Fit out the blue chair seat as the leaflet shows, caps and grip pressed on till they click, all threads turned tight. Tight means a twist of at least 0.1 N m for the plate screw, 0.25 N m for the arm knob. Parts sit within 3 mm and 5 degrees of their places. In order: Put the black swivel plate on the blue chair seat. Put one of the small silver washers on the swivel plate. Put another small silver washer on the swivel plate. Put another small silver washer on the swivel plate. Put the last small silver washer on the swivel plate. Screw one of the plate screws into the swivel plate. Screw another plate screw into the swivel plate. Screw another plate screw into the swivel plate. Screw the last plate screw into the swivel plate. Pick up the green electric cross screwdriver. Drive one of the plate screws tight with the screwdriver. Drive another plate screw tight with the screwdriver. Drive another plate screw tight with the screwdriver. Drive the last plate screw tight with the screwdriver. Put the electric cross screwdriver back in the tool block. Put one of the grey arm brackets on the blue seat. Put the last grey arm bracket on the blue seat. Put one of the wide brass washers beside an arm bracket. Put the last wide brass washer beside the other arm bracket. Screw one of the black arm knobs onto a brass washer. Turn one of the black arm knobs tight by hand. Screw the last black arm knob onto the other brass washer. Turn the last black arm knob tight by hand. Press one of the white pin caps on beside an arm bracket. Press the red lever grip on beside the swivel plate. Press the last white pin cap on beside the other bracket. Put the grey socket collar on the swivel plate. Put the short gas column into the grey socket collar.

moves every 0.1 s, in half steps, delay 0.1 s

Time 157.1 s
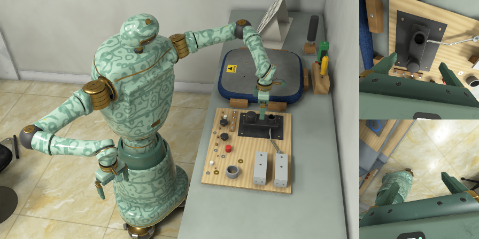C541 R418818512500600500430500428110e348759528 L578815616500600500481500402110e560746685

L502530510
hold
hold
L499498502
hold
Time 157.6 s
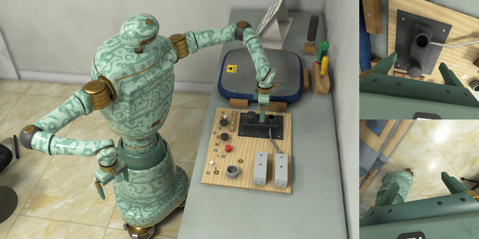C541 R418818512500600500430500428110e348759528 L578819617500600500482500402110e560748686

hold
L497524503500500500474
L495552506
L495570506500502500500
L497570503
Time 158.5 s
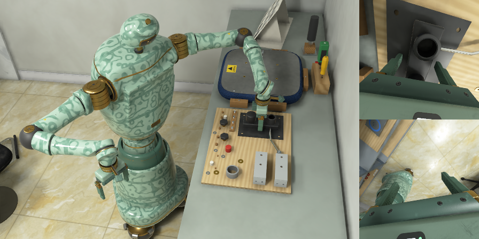C541 R418818512500600500430500428110e348759528 L577838618500600500481500402084e561757684

hold
hold
L499498502498500499460
L499498502500500500460
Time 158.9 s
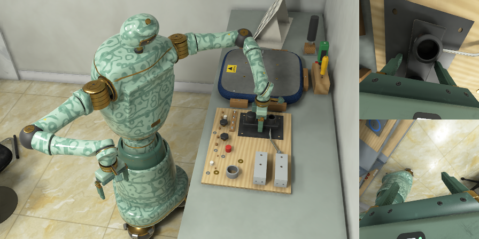C541 R418818512500600500430500428110e348759528 L577838618500600500481500402078e561757684

L500498500500500500460
L500500500500500500460
L500496500500500500490
L500482500500500500490
L500460503500500500490
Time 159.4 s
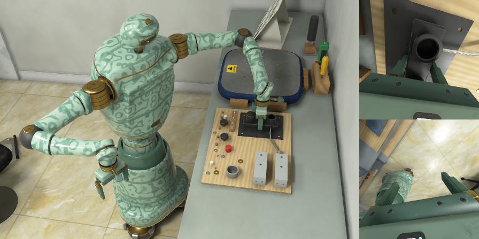C541 R418818512500600500430500428110e348759528 L577838618500600500481500402056e561757684

L501426514
L503400531
L507402558
L512420580
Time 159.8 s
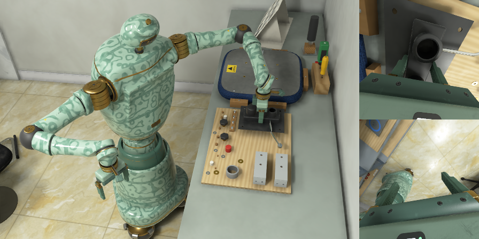C541 R418818512500600500430500428110e348759528 L578827622500600500481500402056e560752690

L513444600
L514458605
L514472611
L516480612501500498500
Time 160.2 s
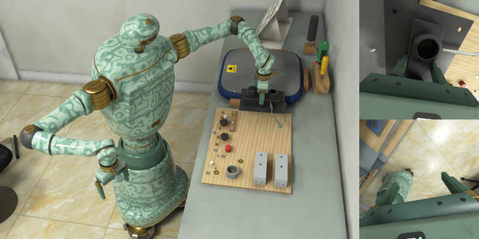C541 R418818512500600500430500428110e348759528 L581816641500600500481500402056e554752708

L513488612
L513490612
L515492614
L516494615
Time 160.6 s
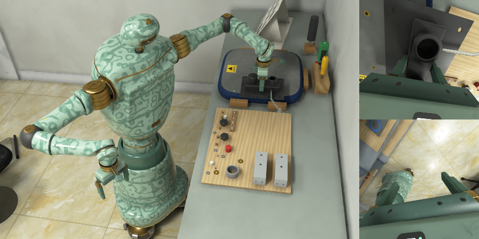C541 R418817512500600500430500428110e348759528 L584814664500600500480500402056e544758725

L515494614e446532546
L513494615e451534540
L513494612e455532533
L513494612e460526526
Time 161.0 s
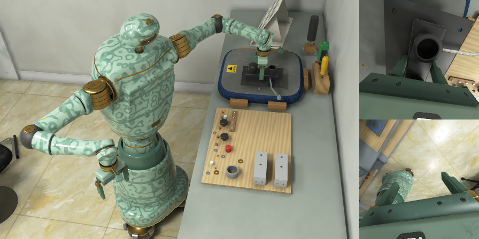C541 R418817512500600500430500428110e348759528 L588815688500600500480500402056e532764735

L514496611e464520522
L513502607e472520515
L508516575
L505528538
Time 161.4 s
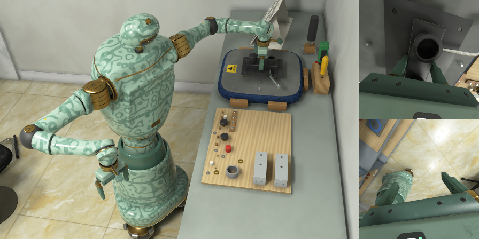C541 R418817512500600500430500428110e348759528 L591816711500600499480499402056e525769740

L503518513
hold
L497490500
hold
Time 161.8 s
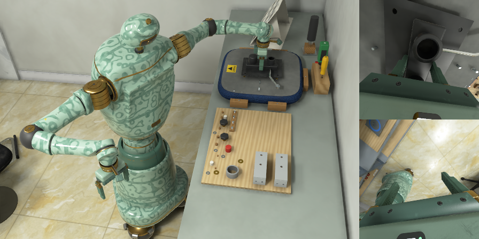C541 R419817512500600500430500428110e348759528 L592822716500600500480500402056e523771741

hold
L498490499
hold
L497488497
hold
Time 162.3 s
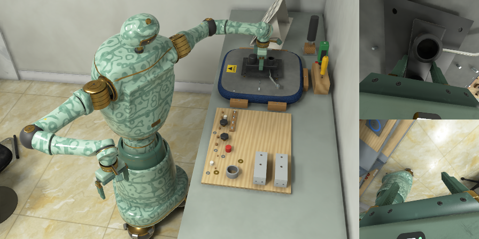C541 R418817512500600500430500428110e348759528 L592822716500600500480500402056e523771741

hold
hold
L496504499
L494514498499502502500
L496516499
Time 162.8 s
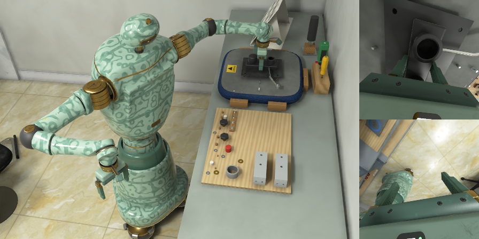C541 R418817512500600500430500428110e348759528 L591822716500600500480500402056e523771741

L498510499
L497502497498500499500
hold
L497494500500500500500
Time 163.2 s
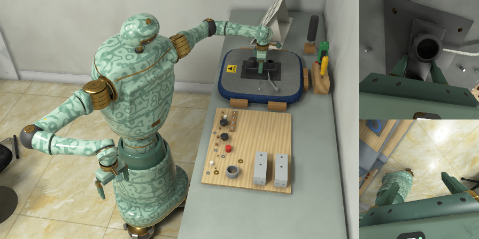C541 R418817512500600500430500428110e348759528 L591826716500600499479499402056e523772741

hold
E502500
E517504
E545511
E580520
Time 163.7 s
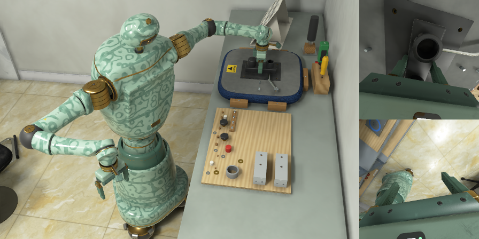C541 R418817512500600500430500428110e348759528 L591826716500600499479499402056e523772741

E611528
E630533
E635533
E623530
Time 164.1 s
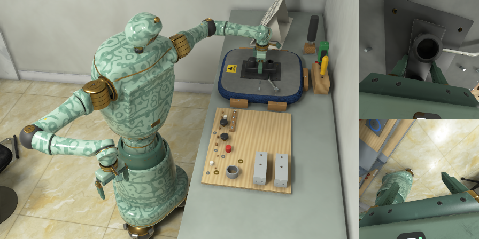C541 R418817512500600500430500428110e348759528 L591826716500600499479499402056e523772741

E598524
E562516
hold
hold
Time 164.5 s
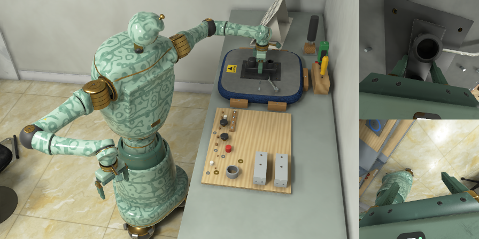C541 R418817512500600500430500428110e348759528 L591826716500600499479499402056e522772741

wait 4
L498490500500500500500
hold
hold
hold
L500498500500500500518
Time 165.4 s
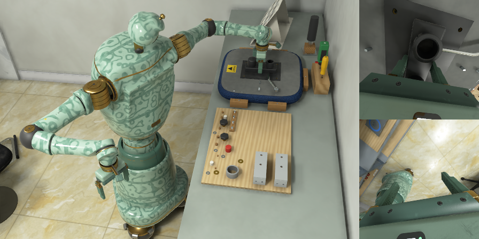C541 R418817512500600500430500428110e348759528 L591826716500600499479499402056e522772741

hold
hold
L498486500
L498464498
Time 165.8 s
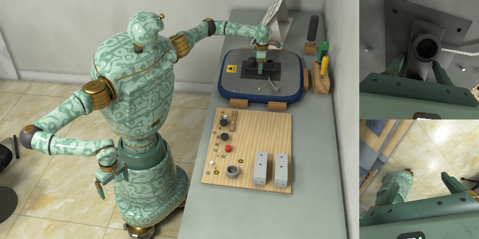C541 R418818512500600500430500428110e348759528 L591826716500600499479499402074e523772741

L495438478
L492418454500502500500e516476495
L487424421500504500500e524476489
L484446395500506500500e537476479
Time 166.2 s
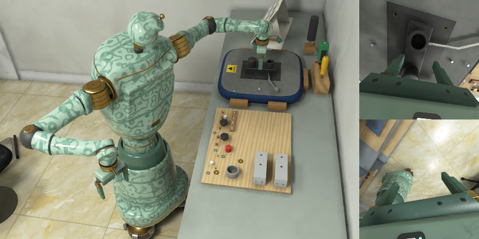C541 R418817512500600500430500428110e348759528 L590814711501600499479499402074e524768741

L479472377500506502500e543474474
L475490373500506502500e547474468
L471504371498508502500
L467512371498508500500
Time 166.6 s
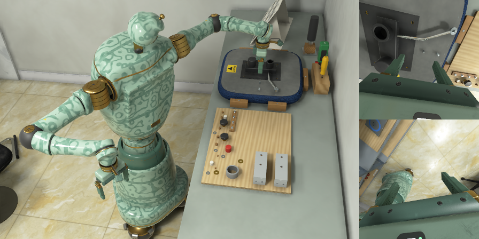C541 R418818512500600500430500428110e348759528 L586807687500600500475500403074e533763735

L465518373498508500500
L463520375498506500500
L459520374498506502500
L455520376498508502500e557470420
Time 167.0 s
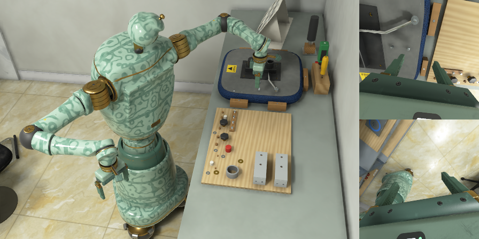C541 R418817512500600500430500428110e348759528 L579810661501600500470500405074e544757724

L452520378498508500500
L450518378498508500500
L446520380498508500500
L446520380498506500500
